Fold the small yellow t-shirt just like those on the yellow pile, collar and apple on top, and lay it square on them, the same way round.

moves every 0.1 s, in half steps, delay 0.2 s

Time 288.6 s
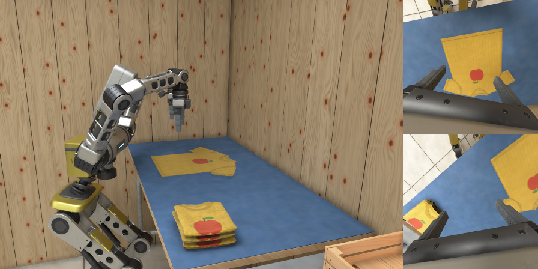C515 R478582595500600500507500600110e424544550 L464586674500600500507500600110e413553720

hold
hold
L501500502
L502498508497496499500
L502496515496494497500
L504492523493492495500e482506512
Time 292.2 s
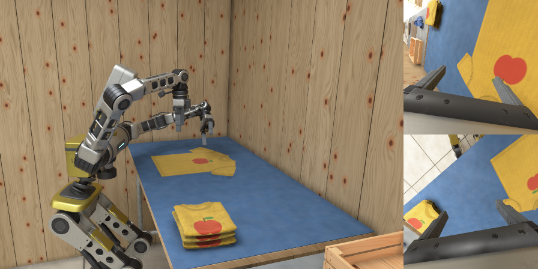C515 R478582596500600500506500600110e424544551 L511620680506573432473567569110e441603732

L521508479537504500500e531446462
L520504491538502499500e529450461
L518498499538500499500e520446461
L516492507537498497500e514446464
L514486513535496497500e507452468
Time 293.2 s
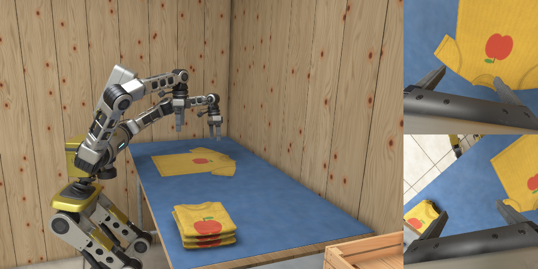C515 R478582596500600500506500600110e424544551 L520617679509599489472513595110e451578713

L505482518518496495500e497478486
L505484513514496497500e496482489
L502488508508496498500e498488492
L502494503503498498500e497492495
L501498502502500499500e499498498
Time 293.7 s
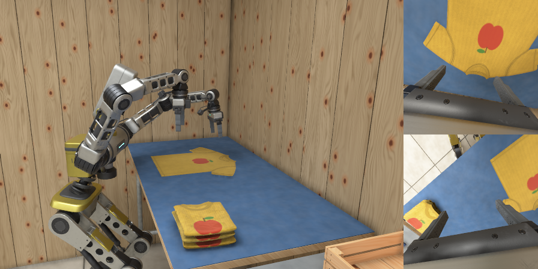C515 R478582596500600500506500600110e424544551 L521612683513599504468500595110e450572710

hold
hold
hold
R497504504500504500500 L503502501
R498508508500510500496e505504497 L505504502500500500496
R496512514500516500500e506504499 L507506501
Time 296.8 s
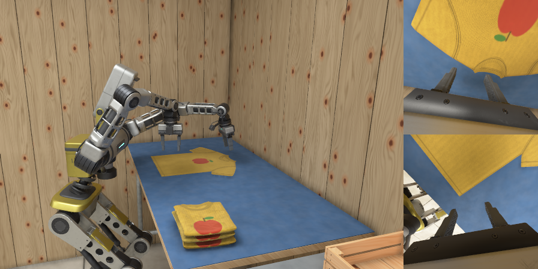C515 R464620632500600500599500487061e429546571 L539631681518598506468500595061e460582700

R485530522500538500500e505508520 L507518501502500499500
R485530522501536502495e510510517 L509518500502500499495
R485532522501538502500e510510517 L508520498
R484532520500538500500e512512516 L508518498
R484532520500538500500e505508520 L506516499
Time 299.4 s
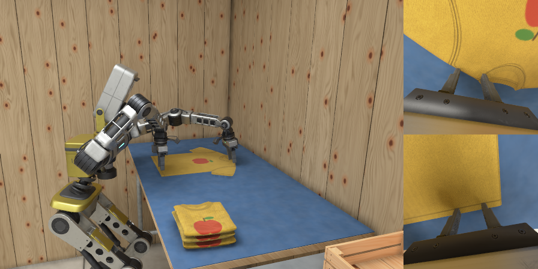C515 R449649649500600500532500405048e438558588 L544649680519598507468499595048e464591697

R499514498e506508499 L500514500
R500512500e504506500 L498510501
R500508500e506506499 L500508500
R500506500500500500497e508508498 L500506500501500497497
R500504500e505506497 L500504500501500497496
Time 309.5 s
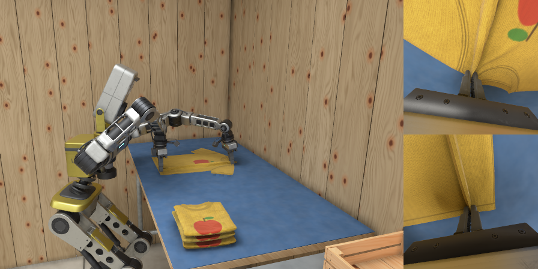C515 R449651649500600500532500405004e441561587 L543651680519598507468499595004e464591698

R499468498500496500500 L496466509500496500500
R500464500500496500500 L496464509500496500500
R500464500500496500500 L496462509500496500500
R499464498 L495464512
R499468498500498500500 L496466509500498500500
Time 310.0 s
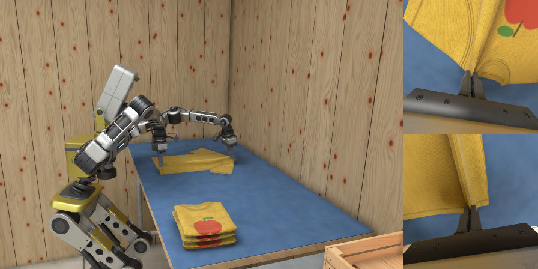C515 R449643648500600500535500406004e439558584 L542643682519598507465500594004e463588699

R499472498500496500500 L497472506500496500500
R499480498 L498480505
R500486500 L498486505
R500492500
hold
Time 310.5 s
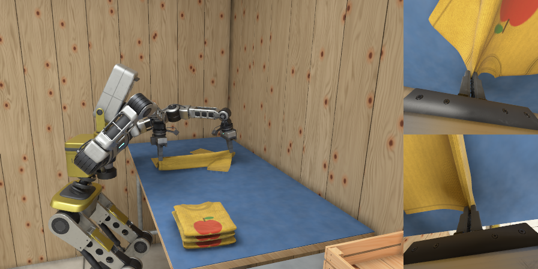C515 R449636648500600500537500407004e438556581 L542636684519598508463500593004e462585700

hold
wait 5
R501498497500498500500 L499496498500498500500
R501494493 L497492499
R499488487500496500500 L494486501500496500500
R499484482500494500500 L492484502500494500500
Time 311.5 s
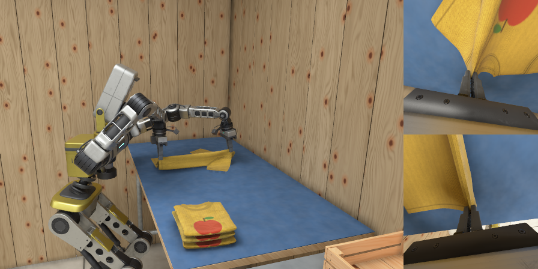C515 R449636647500600500537500407004e438556580 L541635684519598508462500593004e462585700

R499480478498492501500 L489480501500492500500
R499476473498492501500 L487478501500492500500
R498474467500490500500 L482474501500490500500
R497472463500488500500 L479470500500488500500
R500468459500486500500 L475468500500486500500
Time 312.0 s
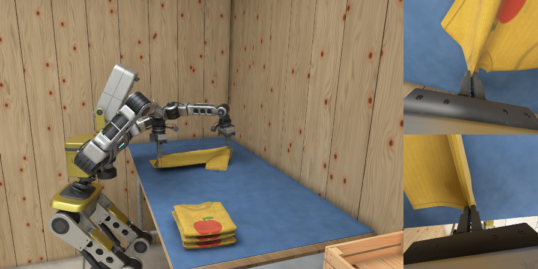C515 R448630641500600500544500410004e438553573 L538630685518598509456500590004e459581702

R500468454500484500500 L471468502500484500500
R499470453500484500500 L469470501500484500500e479472512
R498470451498484501500 L468470500501484502500
R498472451498482501500 L465472499500482500500
R498474451500482500500 L462474498500482500500
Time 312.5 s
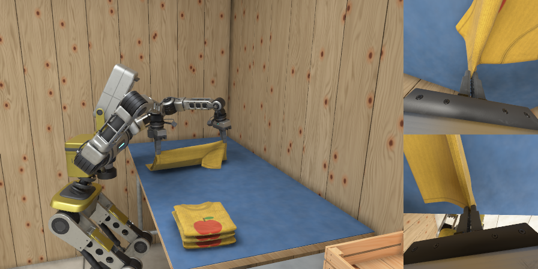C515 R448622629500600500556500417004e436551559 L531621685517598512444500583004e454575705

R498478451500482500500 L461478499500482500500
R499480450500482500500e488500450 L460480497500482500500
R501482449498482501500 L457482497501482502500
R501484449498482501500 L454484496501482502500
R501486449500480500500 L453486494500480500500
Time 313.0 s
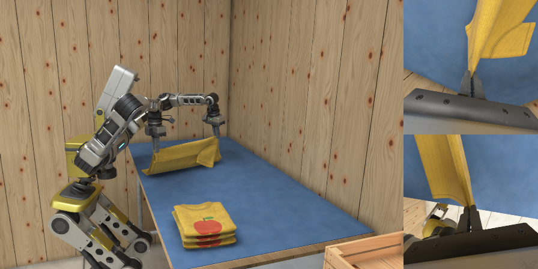C515 R448616616500600500569500428004e434552545 L520616684515598515431500572004e448570710

R499486450500480500500 L451486495500480500500
R499486450500480500500 L446486494498480501500
R501488449498480501500 L443486493498480501500
R503488448498478501500 L441486489500478500500e469484515
R501488449500478500500 L439488489501478502500e470482512
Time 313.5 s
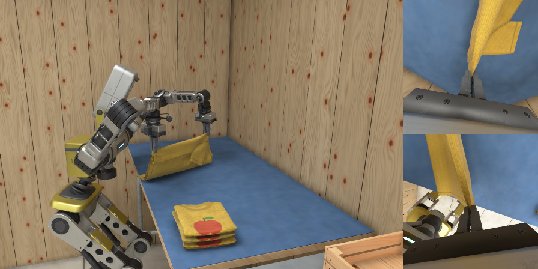C515 R448612602500600500581500442004e432556531 L506612683512598517419500558004e441567715

R501490449500478500500 L435490486501478502500e469486515
R501492449497478499500 L433492487500478500500e470488517
R501492453497480499500 L435492486500478500500
R502494458500480500500 L438494484498480501500
R502496462500482500500 L444496486498482501500
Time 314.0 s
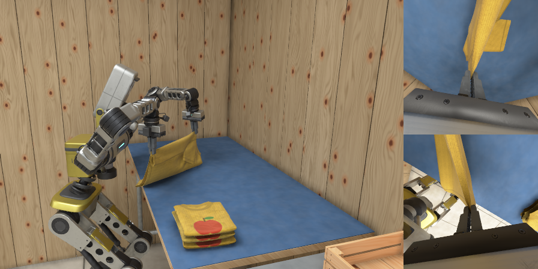C515 R448609589500600500591500459004e428561520 L489609680509598519409500540004e433563719

R502496467500484500500 L451498486501484502500
R501498474500486500500e487510480 L458498487501486502500
R502500478500490500500 L466498489500488500500
R500500484498492501500 L473498492500492500500
R500498488498494501500 L481500495500494500500
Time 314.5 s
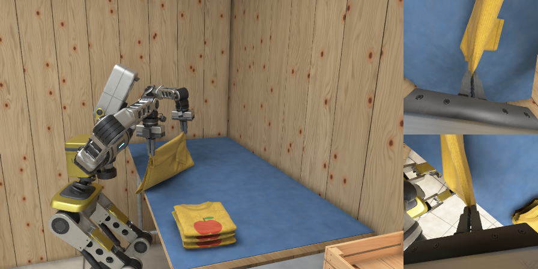C515 R448609580500600500596500472004e425565513 L476608676506598520404500527004e429562721

L490500499
hold
L500500500
hold
hold
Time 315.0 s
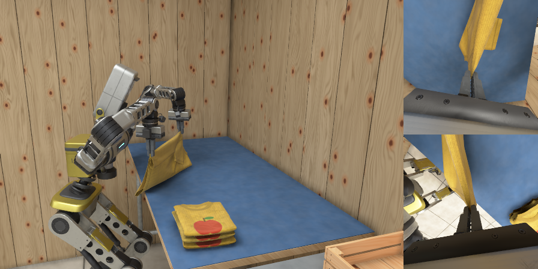C515 R449609579500600500597500475004e424566512 L474608675505598520403500525004e428562722

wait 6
R505502497502498499500 L503500501
R510502497 L506500499
R516502496 L511502496501498502500e504494491
R520502495499498503500 L514502497e507492487
R525504495 L517504497501498502500
R529504495501498502500 L521506497
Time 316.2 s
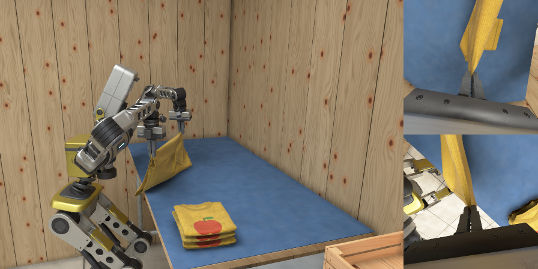C515 R451609578500600500597500476004e425567512 L475609675504598521403499524004e429561720

R536506494501496502500 L525506495499496503500
R539508492 L527508494
R543512492499496503500 L529512495501496502500
R545512491499496503500 L531514494501496502500
R545514491501496502500 L533514493502496503500
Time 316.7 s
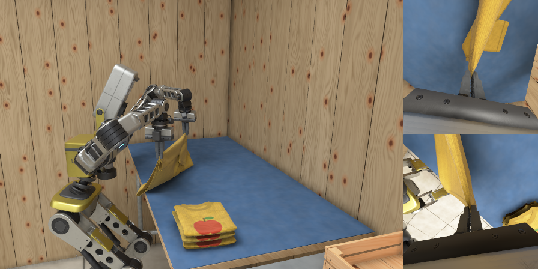C515 R460611576498600501598502478004e430570513 L482610674502598521402497522004e434561716

R545516491501496502500e514506508 L532514496502496503500
R543518492502496503500 L530516497499496503500
R543518494500496504500 L529518495499496503500
R540520494499496503500 L528522496500496504500
R540524494499496503500 L528526496502496503500e522504478
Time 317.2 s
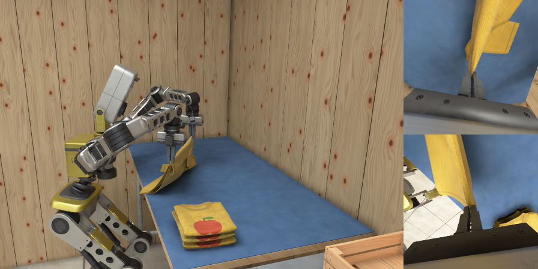C515 R472615574494600501598506482004e435573516 L490615672498598521402494518004e441562711

R540528494502496503500 L526528497502496503500
R538532495502496503500 L525530495500496504500
R538532495500496504500 L525532495500496504500
R538532495500496504500 L525532495499496503500
R537534493500496504500 L526534497500496504500
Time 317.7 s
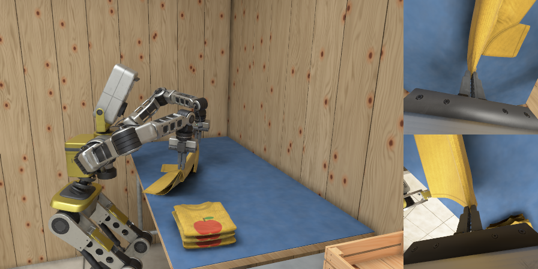C515 R482622572491600502599510486004e441577519 L497622671493597522402490514004e447565706

R536534494 L526534497
R537532496502498503500 L528532496502498503500
R537528496500496504500 L526528497500496504500
R538528495500496504500 L528530496500496504500
R537530496500496504500 L528530496500498504500
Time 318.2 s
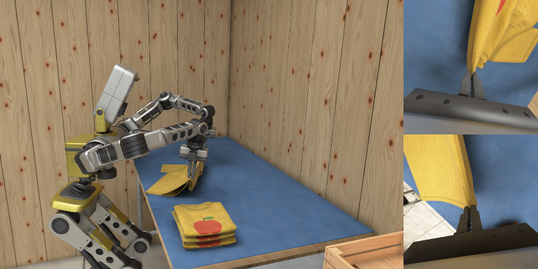C515 R492631571486599502598514489004e446582523 L504630670489597523402486511004e454570701

R537530493500498504500 L527530494500498504500
R538530495500498504500 L528528496500498504500
R537528496500498504500 L528528496500498504500
R536528494500498504500 L528528496500496504500
R536528494500498504500 L527528494500498504500
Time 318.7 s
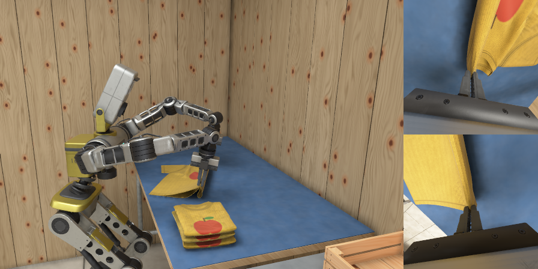C515 R502639569482598502598519492004e453587530 L511638669484596522402481509004e460577694

R535528497500498504500 L528528496500498504500
R533524498500498504500 L528524496502498503500
R530520497499498503500 L526522497502498503500
R527518494499498503500 L523518496500500504500
R523516496 L520516498500500504500
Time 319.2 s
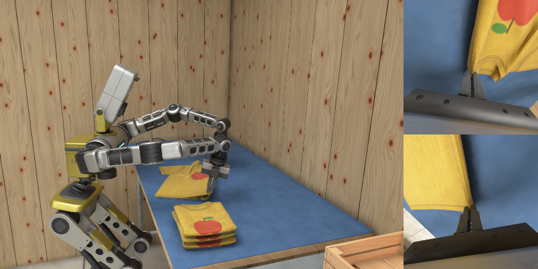C515 R512646568477597502597523493004e458593540 L519645668479595522403477506004e466585685

R520514498501498502500 L517514497
R515510498 L512512498
R511508499499500503500 L511508499501500502500
R506506499 L507506501
R504504500
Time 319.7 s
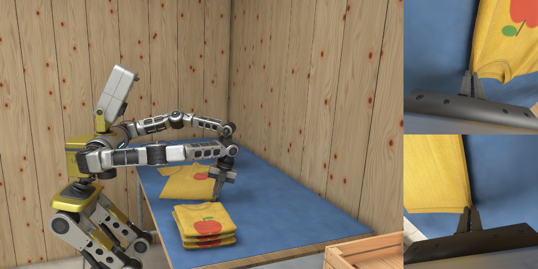C515 R517649567475597502597525495004e461597548 L523649667476595522404474506004e469592678

hold
hold
hold
R500500500500500500526 L500500500500498500526
hold
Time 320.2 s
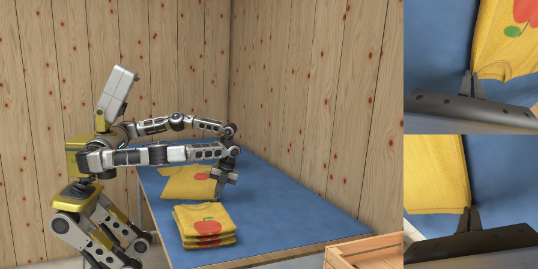C515 R517650567474597501596526494004e461598549 L524650667476594523404474506004e469593677

hold
hold
R502498499500500500503 L502498499
R502494499 L502494499
R502488499502500499505 L502488499499500498508
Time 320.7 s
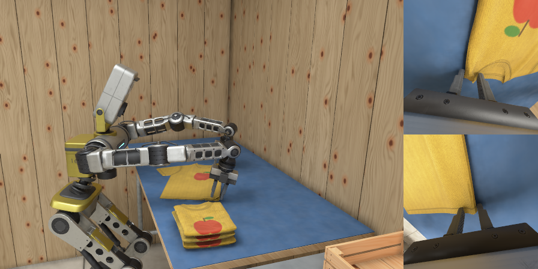C515 R517650567474597501596526494033e462598550 L524650667476594523404474505030e469593677

R504482500501500497500 L504480500
R504474500500500496507 L504474500500500496507
R503468501500500496500 L503470501500500496500
R500462500499500494500 L500464500499500494500
R497462499499500494500 L498462501501500493500
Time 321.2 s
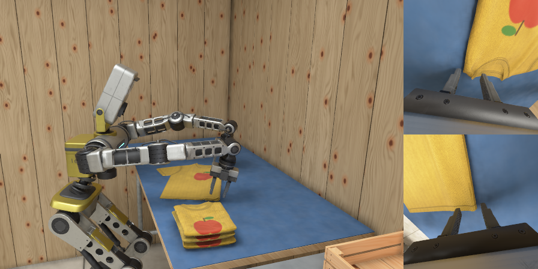C515 R518645567477597502597524494045e461595549 L525645667478595522403476505045e468590677

R493460499500500491500 L491458500500500491500
R482460501500500491500 L482458501500500491500e476448534
R469456501500500488500e469456441 L469458501499500489500
R455456502499500487500 L455458502500500488500
R445458503499500487500 L445456503499500487500
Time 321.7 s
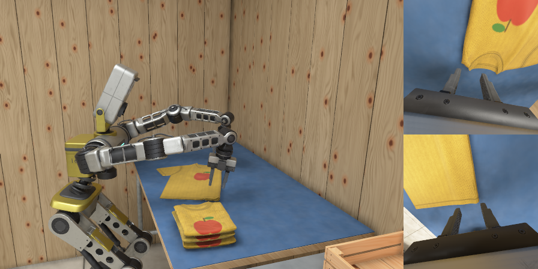C515 R516635567484599501599516494045e456586540 L522634667485596522402483505045e463578685

R438458505500500488500 L437456503499500487500
R438462505500500488500 L437462503498500488500
R443466504499500489500 L444468502499500489500
R454476503500500491500 L455476502501500493500
R466482501 L467482502500500496500
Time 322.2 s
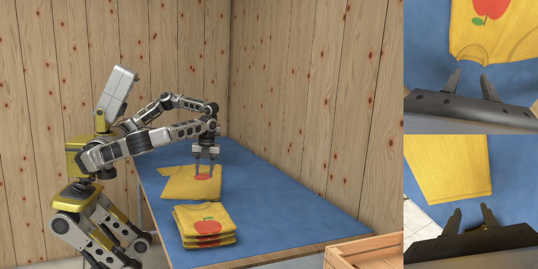C515 R501624568496600500600504494045e445578524 L507624668497598521400496505045e450566701

R479490500501500497500 L480490502e482486512
L491496500499500498500
R498500501
hold
hold
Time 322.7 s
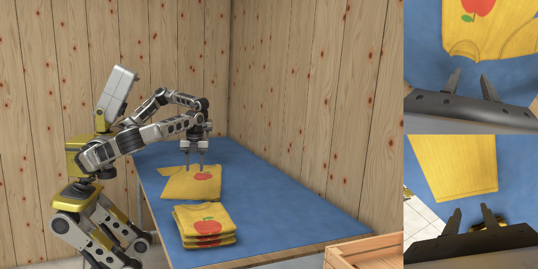C515 R494620569501600500600499494045e441576520 L501620668501598521400500506045e446563704

R496504500 L496504500
R491510500 L491508500497502502500
R485516502 L488514502494502501500
R480520502 L485520502493500499500e497518527
R476524502 L478526501491500500500e497528536
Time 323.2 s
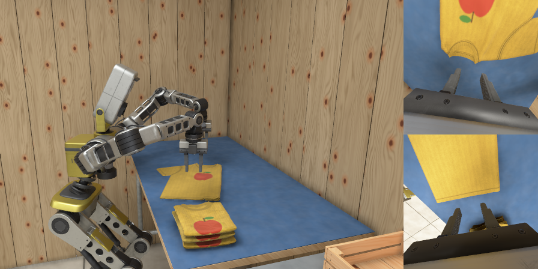C515 R493622569500600500600500494045e441577519 L499622668501598518400499506045e445563706

R471528502500502500500 L475530500489502501500
R467532502 L471534502489502501500
R467536502 L470536503488502500500
R467538502501502502500 L471538502488500500500
R470538503 L473538501489500501500
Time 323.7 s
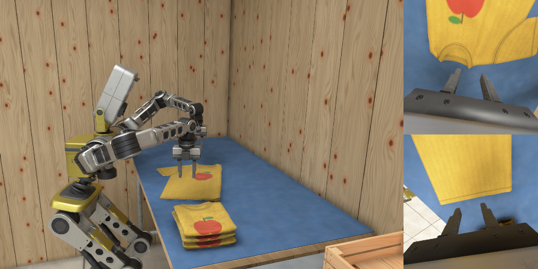C515 R485630570501600500600499493045e438580514 L492630669501600509400500508045e443570716

R473536501500502500500e491506489 L478536501489502501500
R478536501e493504492 L480536502491502500500
R483534503 L485536502
R488534500 L489534501497500502500e503528517
R493532499 L494532501e506530515
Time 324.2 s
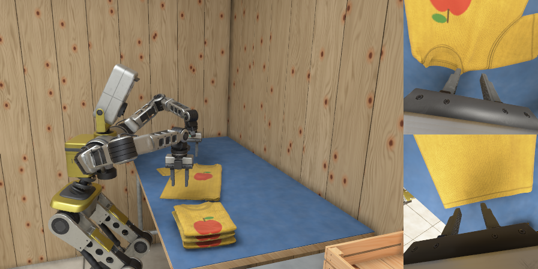C515 R478640570500600500600500492045e436582511 L487640669500600501400500508045e440575723

R497530502 L498532501
R500528500 L500528500
R500528500 L500526500
R500524500 L500524500
R500520500 L500522500
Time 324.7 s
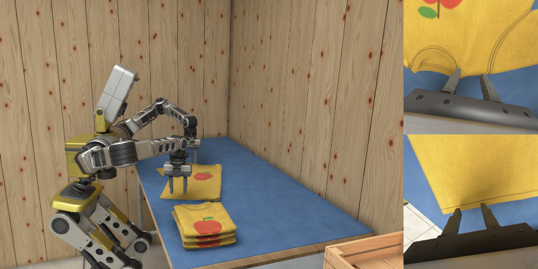C515 R477648570500600500600500492045e437585511 L486648669500600500400500508045e442580725

R500516500 L500516500
R500512500 L500512500
R502508499 L500508500
R500506500 L500506500
R500504500 L500504500
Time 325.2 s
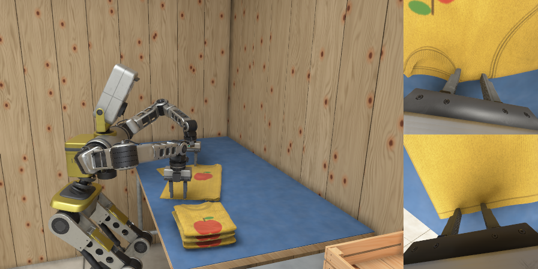C515 R477652570500600500600500492045e438587510 L486652669500600500400500508045e443582725

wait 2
R502504499500500500495 L502504499500500500495
R504504500500500500490 L504504500500500500490
R504504500 L504504500
R504504500498500501497 L504504500500500500497
R506504499 L504504500
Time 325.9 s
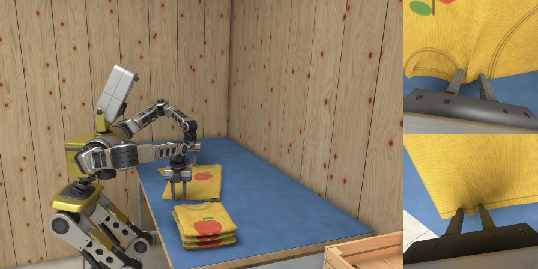C515 R478652570501600500600499492035e438587511 L486652669500600500400500508035e443582725

R506504499500500500496 L507504501500500500496
R504504500 L507504501
R504504500500500500496 L504504500500500500496
R506504499 L504504500
R506504499501500502496 L506504499501500502496
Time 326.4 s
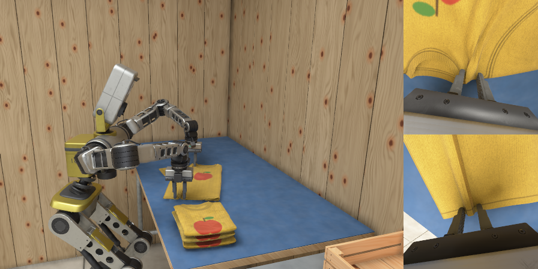C515 R479652570501600500600499492024e439587511 L488652669500600500400500508024e443582724

R504504500 L507504501
R504504500500500500496 L505504502500500500496
R504504500 L504504500
R504504500500500500496 L504504500500500500496
R507504501 L507504501
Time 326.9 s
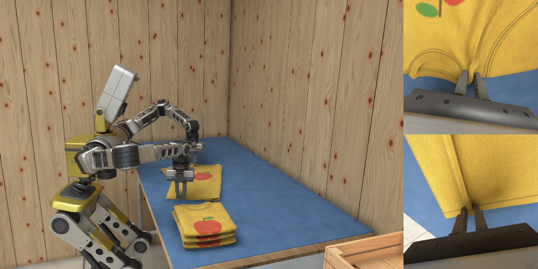C515 R480652570500600500600500491016e439587511 L489652669500600500400500508016e444582724

R507504501500500500494 L505504502500500500494
R507504501498500501494 L507504501500500500494
R506504499 L509504500
R506504499500500500500
hold
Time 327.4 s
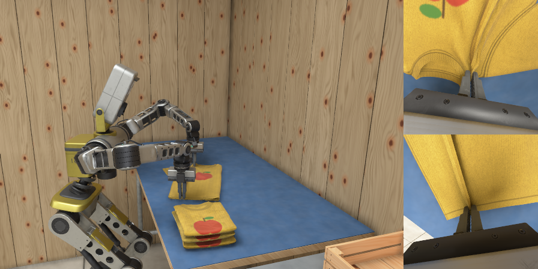C515 R482652570500600500600500491005e440587512 L490652669500600500400500508005e445582723

hold
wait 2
R502500499 L502500499
R502496499 L503496501
R502488499 L503488501
R503482501499500498500 L503482501
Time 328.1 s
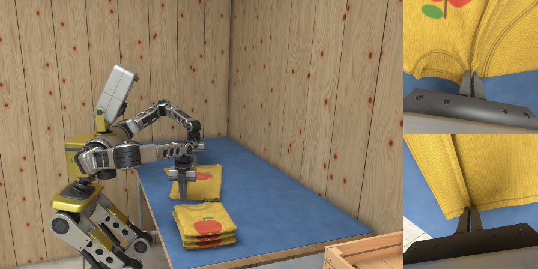C515 R482652570500600500600500491004e440587512 L491652669500600500400500508005e445582723

R504476500 L504476500499500498500
R506474499501500497500 L506472499
R509468500501500497500 L507468501501500497500e494482497
R511464499501500497500 L507466501501500497500
R512462500498498497500 L511462499500500496500
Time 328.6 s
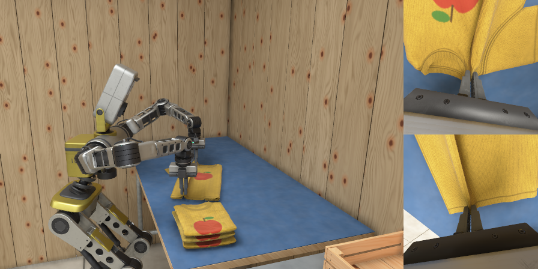C515 R484645570502600500600498491004e439585512 L492645669501600500400501508005e444580723

R513460499498500497500 L513460499500500496500
R516460500500500496500 L516460500500500496500
R520460498500500496500 L518460499500498496500
R522460499500500496500e499480510 L520460498500498496500
R522460499500500496500e500480512 L522460499500500496500
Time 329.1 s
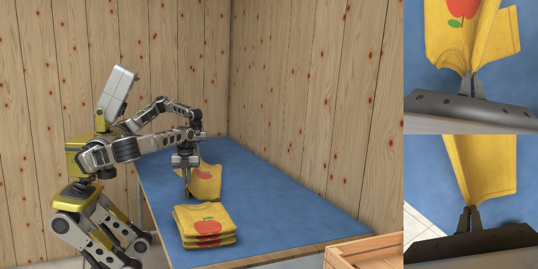C515 R488635569505600500600495492004e439581514 L496635669505600500400505508005e443576721

R524464498500500496500e502484512 L524462498500500496500
R527466499500498496500 L527466499500500496500
R529466498499498494500 L529468498500500496500
R531468499499500494500 L530468500499500494500
R533470498499500494500 L531470499501500493500
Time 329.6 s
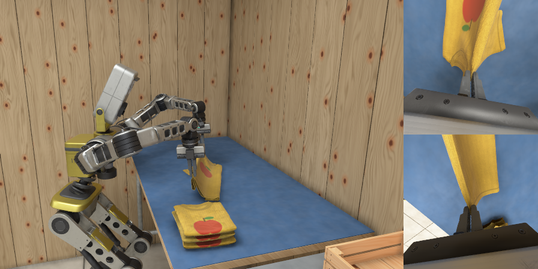C515 R495625569510600499599490493004e440577517 L503625668509600499401509508005e444573718

R536472498499500494500 L536472498501500493500
R537474497501500493500 L537474497501500493500
R537476497501500493500 L537478497499500494500
R540480498499500494500 L537480497499500494500
R542482497498500492500 L540482498501498493500e510492476
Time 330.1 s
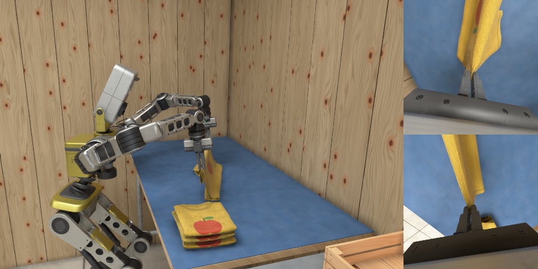C515 R503618568515599499599485492004e442575521 L511618668515599499401515508005e446572714

R542484497500500491500 L542484497500500491500e511492475
R542486497501500493500 L542486497500500491500
R540490498499500494500 L540490498501500493500
R537494497499500494500 L537494500499500494500
R533496498499500494500 L533494498499500494500
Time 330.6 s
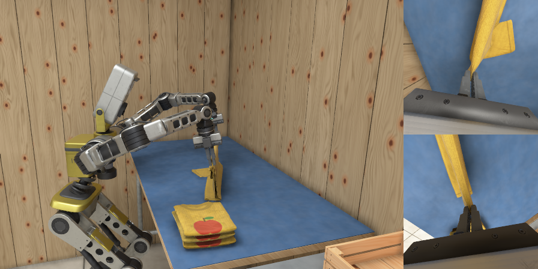C515 R515613568521598498597478493004e446575528 L523614667522598499403522507005e451571707

R530496500500500496500 L529494498
R524496498500500496500 L524498498501500497500
R520498498 L521500500501500497500
R514500501501500497500 L516498500
R512500500 L512498500499500498500
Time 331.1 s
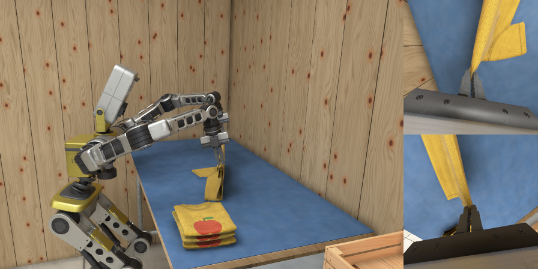C515 R523612567525597498596475493004e448576532 L530613667525597498403525507005e454572702

L504500500499500498500
hold
L500500500
hold
hold
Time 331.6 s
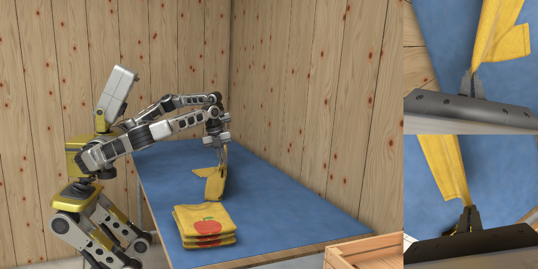C515 R524612567526597498596474493004e449576533 L531613667526597498404526507005e455572701

hold
hold
hold
hold
hold
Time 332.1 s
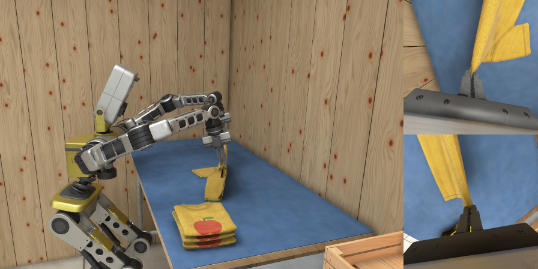C515 R524612567526597498596474493004e449576533 L531613667526597498404526507005e455572701

hold
R502496499500500496500 L503496501500500496500
R504494500499500489500 L504492500499500489500
R509488500497500483500 L507488501499500482500
R511486499498500480500 L509486500498500480500
R509488500499500482500 L509488500499500482500
